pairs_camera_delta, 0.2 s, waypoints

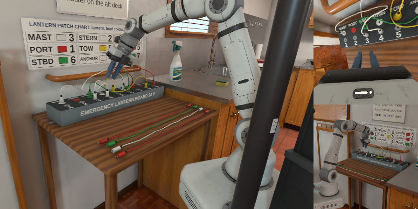R -202 -128 919, -50 82 28, 64 13 76, 22. Base. Camera 392, 6 -94 -33

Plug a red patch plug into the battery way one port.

position x=+14 y=-3 z=-23 rotation rx=-7.3 ry=+6.2 rz=-0.1 | base forward=+0 left=+0 turn_left=+0.0
